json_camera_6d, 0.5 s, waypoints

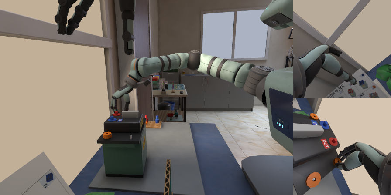R -103 60 734, 5 97 23, -96 11 -27, 15, tips 12 26 105, 20 53 106, 5 53 106. L -72 -88 263, -30 92 26, 94 33 -7, 81, tips 13 10 103, 18 -89 104, 3 -90 105. Base. Camera 413, -4 -98 -22
{"right": {"position": [-0.103, 0.060, 0.734], "rotation": [0.286, 0.204, -0.936, -0.957, 0.109, -0.268], "gripper": 0.015, "thumb": [0.012, 0.026, 0.105], "index": [0.020, 0.053, 0.106], "middle": [0.005, 0.053, 0.106]}, "left": {"position": [-0.072, -0.088, 0.263], "rotation": [0.150, -0.220, 0.964, 0.942, 0.327, -0.072], "gripper": 0.081, "thumb": [0.013, 0.010, 0.103], "index": [0.018, -0.089, 0.104], "middle": [0.003, -0.090, 0.105]}, "base": [0.000, 0.000, 0.000]}

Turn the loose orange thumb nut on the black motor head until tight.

{"right": {"position": [-0.104, 0.067, 0.734], "rotation": [-0.473, 0.205, -0.857, -0.880, -0.059, 0.471], "gripper": 0.015, "thumb": [0.012, 0.026, 0.105], "index": [0.020, 0.053, 0.106], "middle": [0.006, 0.052, 0.105]}, "left": {"position": [-0.072, -0.088, 0.262], "rotation": [0.150, -0.221, 0.964, 0.943, 0.325, -0.072], "gripper": 0.081, "thumb": [0.013, 0.010, 0.103], "index": [0.018, -0.089, 0.104], "middle": [0.003, -0.090, 0.105]}, "base": [0.000, 0.000, 0.000]}
